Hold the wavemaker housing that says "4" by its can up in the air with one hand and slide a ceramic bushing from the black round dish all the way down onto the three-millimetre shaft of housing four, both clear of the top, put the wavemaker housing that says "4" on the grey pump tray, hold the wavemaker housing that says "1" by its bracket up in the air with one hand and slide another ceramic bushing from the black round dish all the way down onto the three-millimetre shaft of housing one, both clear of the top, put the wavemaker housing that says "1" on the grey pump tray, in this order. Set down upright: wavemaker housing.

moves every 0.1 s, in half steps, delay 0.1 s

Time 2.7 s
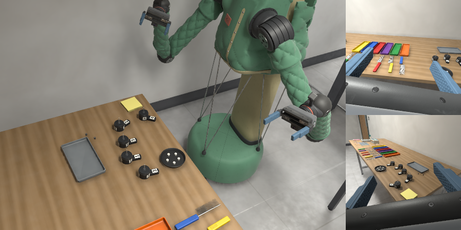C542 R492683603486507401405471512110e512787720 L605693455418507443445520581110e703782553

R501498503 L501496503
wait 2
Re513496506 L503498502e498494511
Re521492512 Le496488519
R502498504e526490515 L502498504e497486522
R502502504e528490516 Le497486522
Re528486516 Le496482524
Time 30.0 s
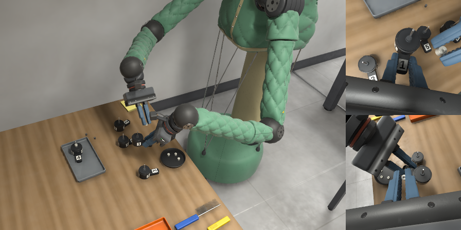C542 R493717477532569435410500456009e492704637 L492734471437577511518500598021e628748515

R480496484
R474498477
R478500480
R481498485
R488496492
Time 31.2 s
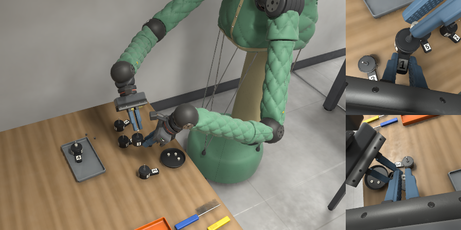C542 R486718470532569435410500456009e494698630 L492734471437577511518500598021e628748515

R501500503
R501502503
R502502504
R502502504e515500481
R501504503e515500481
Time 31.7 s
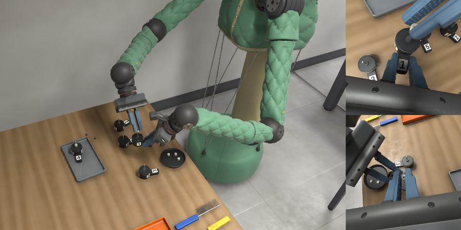C542 R486719470532569435410500456009e494698629 L492734471437577511518500598021e628748515

R501504503e514498483
R501504503
R502506504
R502508504
R501508503
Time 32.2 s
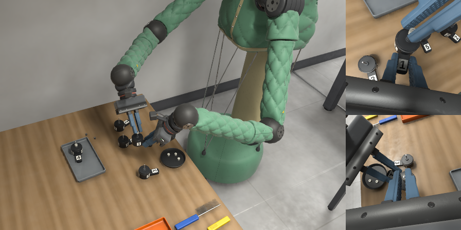C542 R486721470532569435410500456009e495700629 L492734471437577511518500598021e628747515

R501508503
R501508503
R501506503
R502504504
R502502504
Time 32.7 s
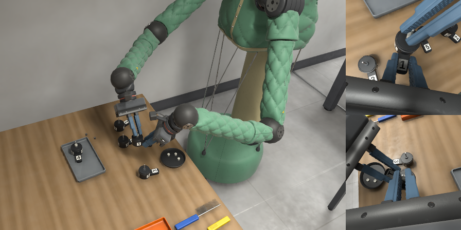C542 R485725470532569435410500456009e496701629 L492734471437577511518500598021e628747515

hold
hold
R501498503500500500510
R501498503500500500507
hold
R503494502
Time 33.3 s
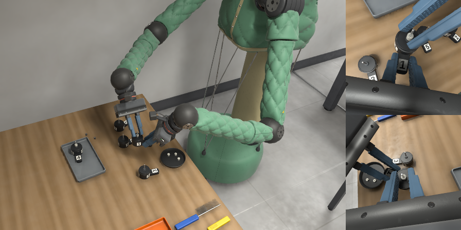C542 R485725470532569435410500456019e496701630 L492734471437577511518500598021e628747515

hold
R499490509
R496486517 L499496502
R489480531 L488498499
R481478545500500500524 L473502494e463496497
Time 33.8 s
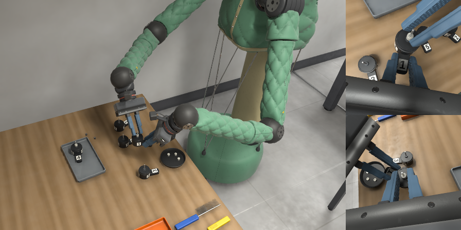C542 R485724472532569435410500456016e495702631 L492734470437577511518500598021e628747515

R472478558 L451506486500502500500e443492495
R469484566 L433508481e427484489
R475488558 L422510476e420480489
R484492540 L417512472499502502500e415476490
R495494518 L419510473e414474492
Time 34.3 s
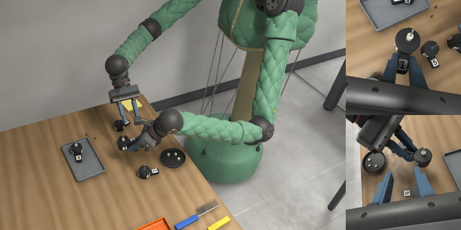C542 R478720486532569435410500456040e487705644 L477737466437577512519500598021e614745513

R500496507 L419510473e411472495
L418510475e409466495
L418510475499502502500e411462495
L419510476e410460497
L429508480e416460498
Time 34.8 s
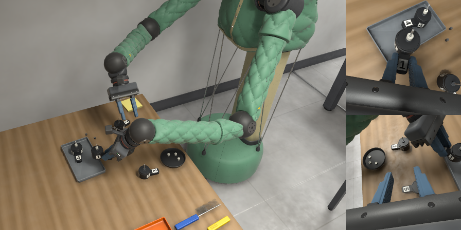C542 R477720488532569435410500456040e487705646 L453742457437577514521500598021e592737511

R502494504 L445502484e432464500
R502496504 L468500490e451474500
L486498495500500500500
hold
L501494503
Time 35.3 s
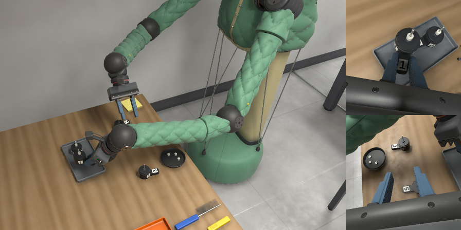C542 R477720488532569435410500456040e487706646 L440744453438577514522500598021e580730511

hold
hold
hold
L502504501
L502514501
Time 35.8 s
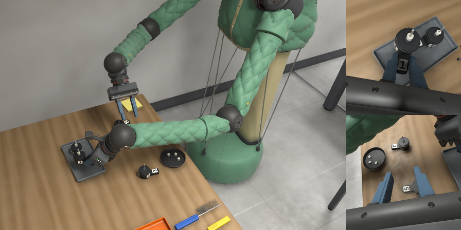C542 R477720488532569435410500456040e487705646 L440745453438577514522500598021e580730511

L500526500
L500532500
L499528502499500502500
L501518503
L502510504
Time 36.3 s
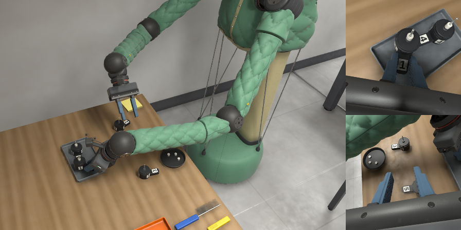C542 R477720488532569435410500456040e487705646 L440753453437577514522500598021e580731512

L502504501500500500512
L502500501
hold
hold
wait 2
L501488503
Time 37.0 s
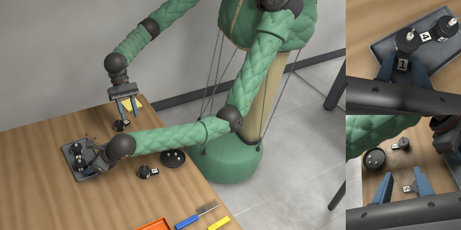C542 R477720488532569435410500456040e487705646 L440755453437577514522500598033e581732512

L502478504500500500527e479492502
L506464502
L513454499
L525442495
L533434494e506488485
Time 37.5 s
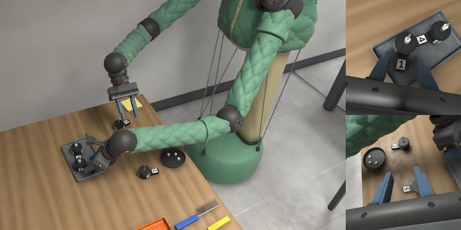C542 R477720488532569435410500456040e487706646 L441748453437577514522500598058e581731511

L537432496e505488486
L535434495e504486483
R501496503 L528450495e500486486
L518468498
L509482501
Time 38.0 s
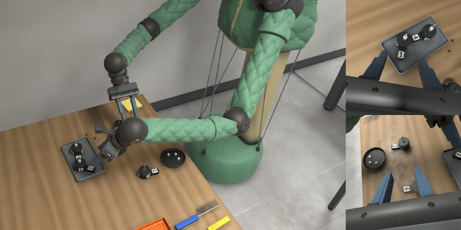C542 R477720488532569435410500456040e487706646 L450732451437577514522500598060e586730507

hold
hold
hold
hold
hold
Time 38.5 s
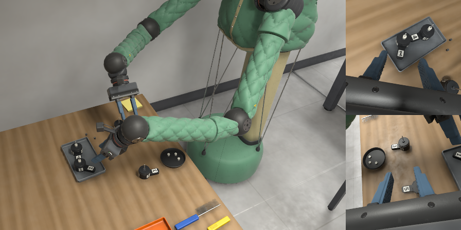C542 R477720488532569435410500456040e487706646 L451731450437577514522500598060e587730506

hold
hold
hold
hold
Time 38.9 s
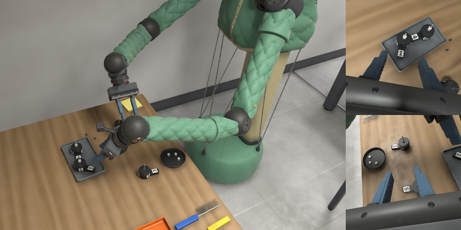C542 R477720488532569435410500456040e487706646 L451731450437577514522500598060e587730506

hold
hold
hold
hold
hold
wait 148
done
